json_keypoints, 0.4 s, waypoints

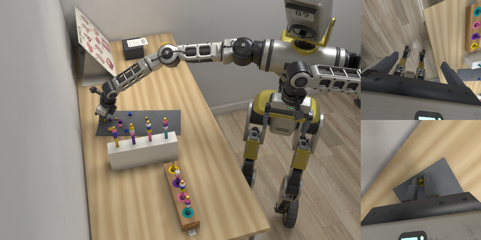R 229 -817 29, -3 -37 -93, -100 6 1, 17. L 402 -33 340, 0 0 -100, 0 -100 0, 110. Base. Camera 1224 -125 1113, -69 -21 -69, -28 96 -2
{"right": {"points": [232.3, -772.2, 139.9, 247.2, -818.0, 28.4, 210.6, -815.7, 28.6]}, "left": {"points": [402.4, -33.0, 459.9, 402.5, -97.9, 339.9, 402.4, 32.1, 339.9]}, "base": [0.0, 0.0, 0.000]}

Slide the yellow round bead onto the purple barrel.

{"right": {"points": [239.3, -757.7, 221.9, 251.7, -803.2, 110.4, 220.5, -801.3, 110.6]}, "left": {"points": [402.2, -32.7, 460.0, 402.2, -97.7, 340.0, 402.2, 32.3, 340.0]}}
